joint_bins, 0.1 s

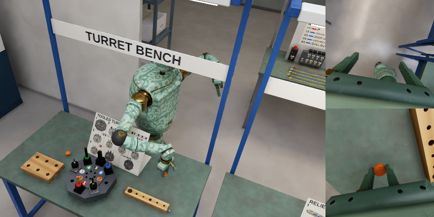R joints 84 75 -103 117 100 -84 71, 367 -366 94, 1 0 -100, -3 -100 0, 31. L joints 75 86 -46 139 134 -126 112, 338 368 330, 31 11 -94, 30 -95 -1, 110. Torso joints 398. Base. Camera 930 -1331 1511, -42 66 -63, 81 59 7

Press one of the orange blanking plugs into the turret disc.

127 144 129 133 128 129 116 48 128 128 128 128 128 128 128 255 128 128 128 128
